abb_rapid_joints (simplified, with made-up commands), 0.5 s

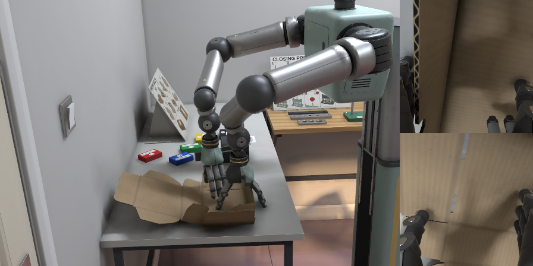R joints 80 17 -111 89 -65 -9 60, 488 -55 838, 1 3 -100, -21 98 2, 118, tips 0 -62 149, 23 75 147, 0 74 147, -23 75 146. L joints 81 17 -118 102 -61 -15 -5, 409 62 817, -1 -1 -100, 100 3 -1, 126, tips 0 76 145, 23 -74 147, 0 -74 147, -23 -74 147. Torso joints 819. Base. Camera 658 1470 1598, -8 -94 -34, -99 11 -6
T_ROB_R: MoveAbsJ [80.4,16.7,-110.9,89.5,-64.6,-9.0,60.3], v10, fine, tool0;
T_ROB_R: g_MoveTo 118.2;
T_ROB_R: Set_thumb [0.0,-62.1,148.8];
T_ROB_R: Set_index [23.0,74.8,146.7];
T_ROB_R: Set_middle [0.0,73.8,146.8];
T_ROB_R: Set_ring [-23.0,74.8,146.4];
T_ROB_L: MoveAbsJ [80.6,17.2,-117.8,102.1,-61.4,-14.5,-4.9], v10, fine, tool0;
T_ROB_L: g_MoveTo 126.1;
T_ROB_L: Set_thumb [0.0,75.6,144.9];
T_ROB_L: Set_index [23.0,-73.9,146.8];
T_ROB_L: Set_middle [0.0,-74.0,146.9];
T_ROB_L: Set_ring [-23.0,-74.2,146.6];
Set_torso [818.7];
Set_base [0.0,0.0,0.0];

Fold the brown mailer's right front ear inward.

T_ROB_R: MoveAbsJ [89.3,29.5,-114.6,119.7,-71.3,-17.8,91.9], v300, fine, tool0;
T_ROB_R: g_MoveTo 126.1;
T_ROB_R: Set_thumb [0.0,-75.9,144.6];
T_ROB_R: Set_index [23.0,73.8,146.6];
T_ROB_R: Set_middle [0.0,74.5,147.0];
T_ROB_R: Set_ring [-23.0,74.1,147.2];
T_ROB_L: MoveAbsJ [79.6,17.2,-117.9,99.3,-61.6,-10.9,-6.2], v30, fine, tool0;
T_ROB_L: g_MoveTo 117.0;
T_ROB_L: Set_thumb [0.0,59.8,150.3];
T_ROB_L: Set_index [23.0,-73.3,146.9];
T_ROB_L: Set_middle [0.0,-73.2,147.2];
T_ROB_L: Set_ring [-23.0,-73.2,146.8];
Set_base [-0.2,-0.1,0.0];
